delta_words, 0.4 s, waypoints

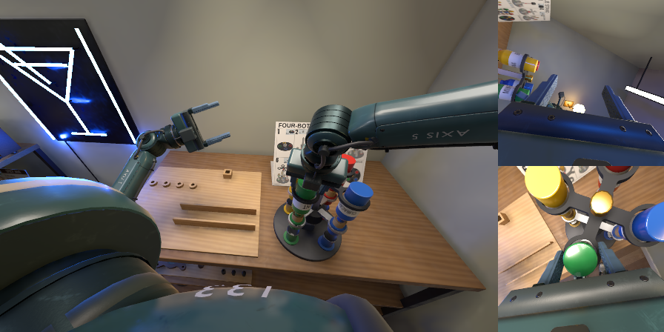R 153 318 297, 14 93 33, 93 -1 -38, 61. L -82 210 455, 94 -24 24, -28 -95 16, 82. Base. Head 30 40. Camera 596, 0 64 77, 100 0 0

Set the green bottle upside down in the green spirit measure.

R up 7 tipaway 0 open 9 L right 0 B500500500 E500500
